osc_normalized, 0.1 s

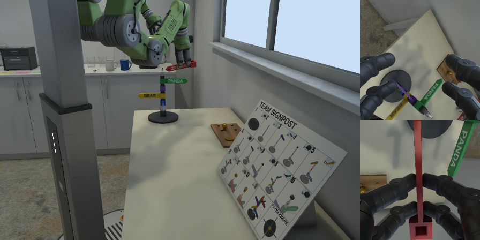R 456 8 317, 25 20 -95, 36 89 28, 0, tips 19 -8 146, 18 7 146, -18 7 146, -18 -8 145. L 582 351 409, 37 -46 -81, 24 -79 56, 55, tips 18 36 146, 18 -36 146, -18 -36 147, -18 36 146. Base. Camera -398 -1081 538, 57 75 -34, 79 -61 0

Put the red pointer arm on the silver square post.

[-0.029, 0.083, 0.012, -0.059, -0.006, 0.197, 1.00, 0.000, 0.000, 0.000, 0.000, 0.000, 0.000, 0.000, 0.000, 0.000, 0.000, 0.000, 0.000, 0.000, 0.000, 0.000, 0.000, 0.000, 0.000, 0.12, 0.000, 0.000, 0.000, 0.000, 0.000, 0.000, 0.000, 0.000, 0.000, 0.000, 0.000, 0.000, 0.000, 0.000, 0.000]
